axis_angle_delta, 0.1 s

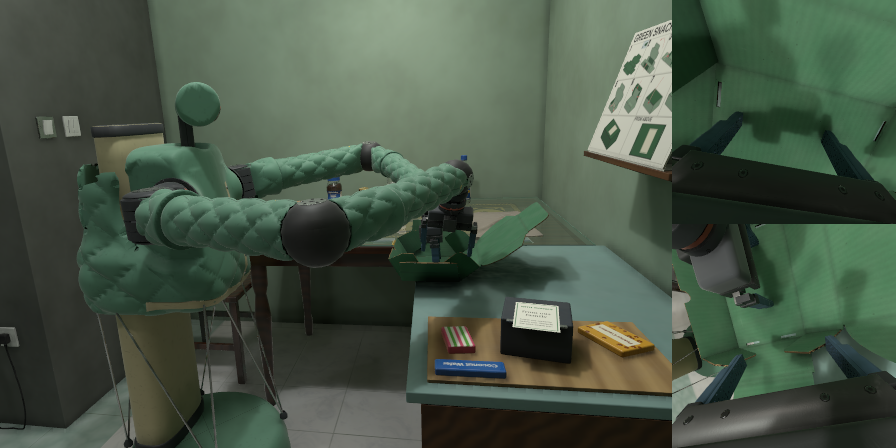R 783 -10 98, -9 27 -96, 99 -4 -11, 110. L 759 136 15, 7 0 -100, -2 -100 0, 109. Base. Camera 754 -1243 463, -21 95 -23, 98 20 -6

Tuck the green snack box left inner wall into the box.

right position: -1.4 0.1 -0.5; rotation: -0.04 1.00 0.00 1.3
left position: -0.1 0.1 -0.9; rotation: 0.44 0.34 -0.83 0.4; gripper: 11.0
base: 0.0 0.0 0.0
